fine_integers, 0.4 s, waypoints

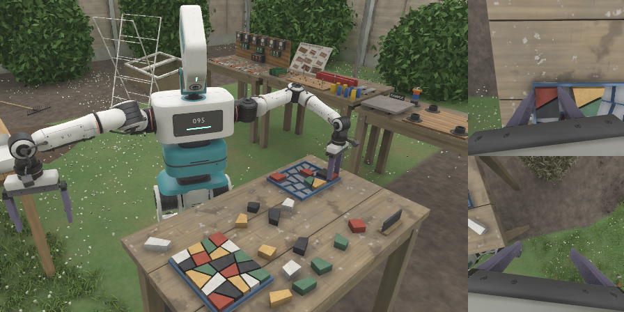R 431 -551 198, 0 0 -100, 0 -100 0, 128. L 222 625 40, 1 0 -100, 49 -87 0, 58. Base. Camera 1401 -277 873, -84 29 -47, 32 95 1
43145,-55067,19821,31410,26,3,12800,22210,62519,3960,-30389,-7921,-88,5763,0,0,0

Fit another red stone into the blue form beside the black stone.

43140,-55079,19815,31410,21,1,12800,22210,62519,3960,-30396,-7931,-84,7263,3,1,0
